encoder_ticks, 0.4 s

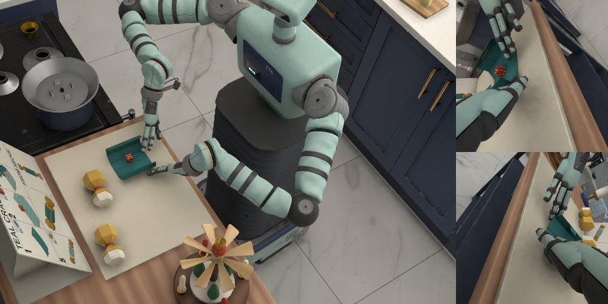R joints 65 60 -56 128 80 -85 45, 453 -121 19, 15 -24 -96, 56 82 -12, 24, tips 47 87 62, 23 120 81, 4 129 86. L joints 61 52 -49 116 83 -85 24, 490 107 9, 19 22 -96, -41 90 13, 25, tips 47 -87 62, 23 -122 80, 3 -129 86. Torso joints 209. Base. Camera 1045 838 1433, -43 -42 -80, -79 60 11
2791,2725,1409,3499,2954,1075,2555,24,47,87,62,23,120,81,4,129,86,2739,2635,1495,3370,2997,1078,2317,25,47,-87,62,23,-122,80,3,-129,86,209,0,0,2048

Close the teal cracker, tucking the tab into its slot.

2782,2720,1406,3494,2942,1084,2543,24,47,88,62,23,120,81,3,129,86,2742,2629,1490,3371,2992,1075,2326,25,47,-88,62,23,-122,81,3,-129,86,209,0,0,2048
